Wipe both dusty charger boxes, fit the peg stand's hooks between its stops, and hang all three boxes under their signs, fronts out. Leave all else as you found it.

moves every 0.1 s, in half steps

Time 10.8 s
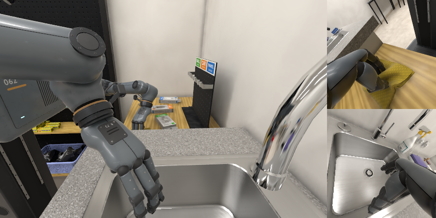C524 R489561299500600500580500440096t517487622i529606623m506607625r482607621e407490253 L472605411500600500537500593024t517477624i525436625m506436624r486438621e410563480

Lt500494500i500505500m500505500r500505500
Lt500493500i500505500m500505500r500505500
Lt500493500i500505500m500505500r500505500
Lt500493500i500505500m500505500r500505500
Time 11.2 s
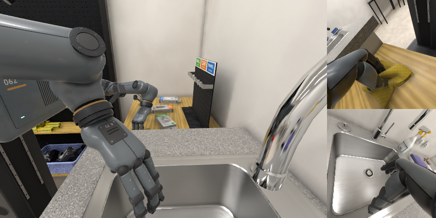C524 R489561299500600500580500440096t517487622i529606623m506607625r482607621e407490253 L472605411500600500537500593013t516471624i524442625m506442625r487444621e410563480

Lt501492499i499506500m500505500r500505500
Lt501492499i499506500m500505500r500506500
Lt501492499i499507499m500505500r500505500
Lt500497499i499507498m500506499
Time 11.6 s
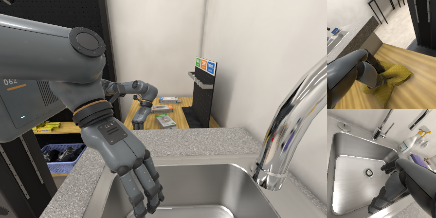C524 R488561299500600500580500440096t517487622i529606623m506607625r482607621e407490253 L472605411500600500537500593004t517467624i524447626m506446625r487451621e410563480

L499506502t500496499i500503499m500504499
L499504502t501488497i499506498m500503498
L499484502t503476492i499513495m500506497
L499458502t504466485i498519491m500509495
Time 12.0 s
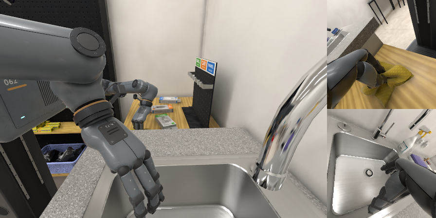C524 R489561299500600500580500440096t517487622i529606623m506607625r482607621e407490253 L472602411500600500537500593001t516466624i524448625m506448625r487452621e410563480

L500428500t505465483i498521490m500510494
L500408500t505465484
L500402500
L499404497
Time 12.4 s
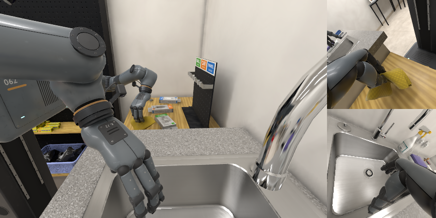C524 R489561299500600500580500440096t517487622i529606623m506607625r482607621e407490253 L472583411501600500537500593001t516465624i524448625m506448625r487452621e414557482

L500418500t505465484
L500436500
L500464500
hold
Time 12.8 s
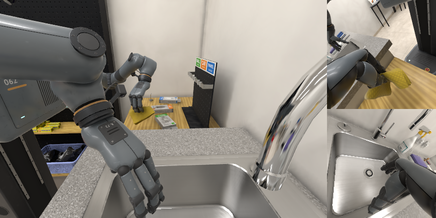C524 R489561299500600500580500440096t517487622i529606623m506607625r482607621e407490253 L472571411500600500537500593001t516465624i524448625m506448625r487452621e417553482

hold
hold
hold
hold
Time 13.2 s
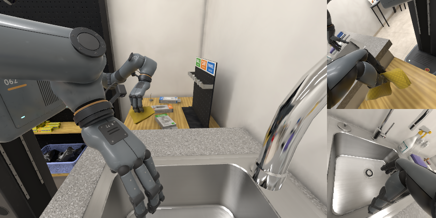C524 R489561299500600500580500440096t517487622i529606623m506607625r482607621e407490253 L472572411500600500537500593001t516465624i524448625m506448625r487452621e417553482

hold
hold
L505498521500492500500
L511498545500484500500
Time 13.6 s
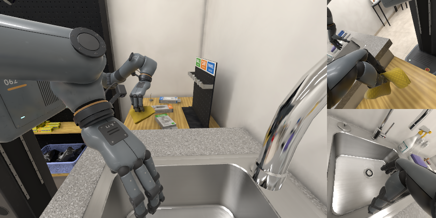C524 R489561299500600500580500440096t517487622i529606623m506607625r482607621e407490253 L473571414500600500533500594001t516465624i524448625m506448625r487452621e416553483

L517500570500474500500
L523500587500466500500
L527500600500460500500
L528498604500458500500
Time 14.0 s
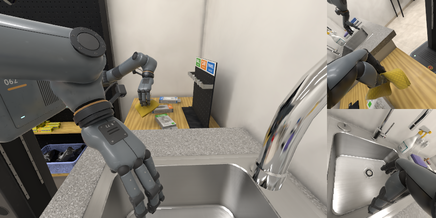C524 R489561299500600500580500440096t517487622i529606623m506607625r482607621e407490253 L478572434500600499507501600001t516465624i524448625m506448625r487452621e406550489

L528498604500460500500
L528498604503460499500
L528500604503458499500
L529500607502458501500m500511494
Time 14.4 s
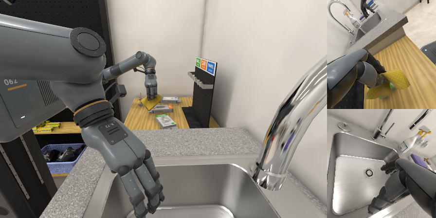C524 R489561299500600500580500440096t517487622i529606623m506607625r482607621e407490253 L484572456500600499476500597001t515465624i524448625m506447625r487452621e398548492

L529498605500458500500
L529498605501458498500
L527498606503458499500e491484507
L528498604502458501500e495480507
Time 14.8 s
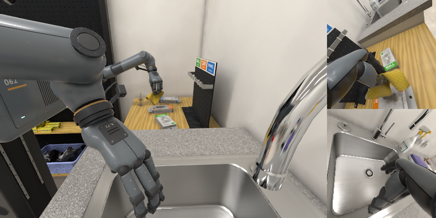C524 R489561299500600500580500440096t517487622i529606623m506607625r482607621e407490253 L490572480500600499447500585000t515465624i524448625m506447625r487452621e395546493

L526498602502460501500
L527498595501464498500
L521500576501470498500
L516500555503478499500
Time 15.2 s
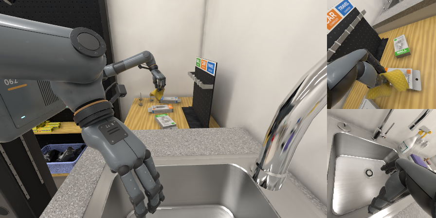C524 R489561299500600500580500440096t517487622i529606623m506607625r482607621e407490253 L495572498500600499428501569000t514465624i524448625m506447625r487452621e396543494

L507500528502488501500
L502498507
hold
hold
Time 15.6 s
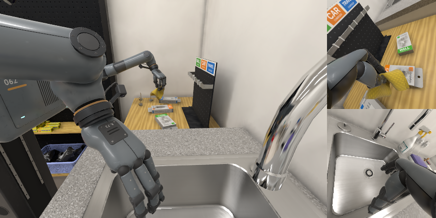C524 R489561299500600500580500440096t517487622i529606623m506607625r482607621e407490253 L495571500500600499425500567000t514465624i524448625m506447625r487452621e397543494

hold
hold
L500500500
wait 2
L493514489
L485532477
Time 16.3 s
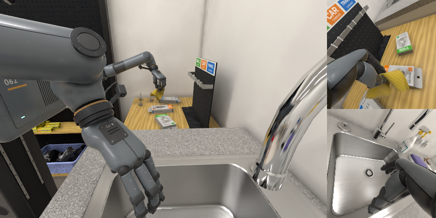C524 R489561299500600500580500440096t517487622i529606623m506607625r482607621e407490253 L494574499500600500426500567000t514465624i524448625m506447625r487452621e396543494

L475552463
L470564455
L469570452
L470568455
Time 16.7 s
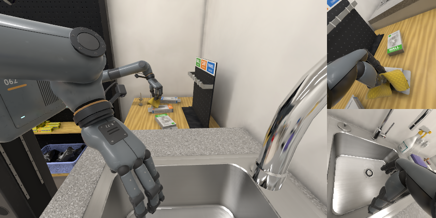C524 R489561299500600500580500440096t517487622i529606623m506607625r482607621e407490253 L488587489500600500425500567000t514465624i524448625m506447625r487452621e387550493

L480560463
L491552471e483514494
L511538483
L530524494
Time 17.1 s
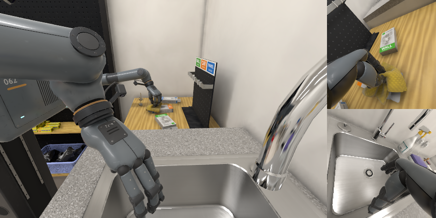C524 R489561299500600500580500440096t517487622i529606623m506607625r482607621e407490253 L488597484500600500425500567000t514465624i524448625m506447625r487452621e384554491

L548512503
L559506507
L564504511
L565504514i498521490
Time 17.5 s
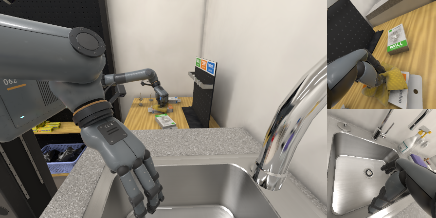C524 R489561299500600500580500440096t517487622i529606623m506607625r482607621e407490253 L501598485499600500426500567000t514465624i524448625m506447625r487452621e396554490

L552504519
L535504526
L507504528
L478504524
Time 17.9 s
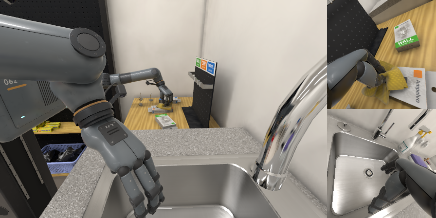C524 R489561299500600500580500440096t517487622i529606623m506607625r482607621e407490253 L506598490500600500426500567000t514465624i524448625m506447625r487452621e405554488

L454504515
R499498502 L437504502
L430504493
L431504489
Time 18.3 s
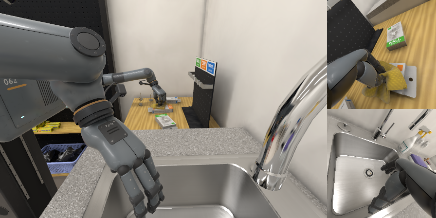C524 R489561299500600500580500440096t517487622i529606623m506607625r482607621e407490253 L493598490500600500425500567000t514465624i524448625m506447625r487452621e393554491

L439504486
L449504481
L473504479
L502504484
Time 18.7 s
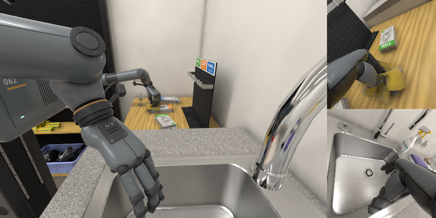C524 R488561299500600500580500440096t517487622i529606623m506607625r482607621e407490253 L486598487500600500425500567000t514465624i524448625m506447625r487452621e382554491

L533504493
L554504503
L566504512
L565502514
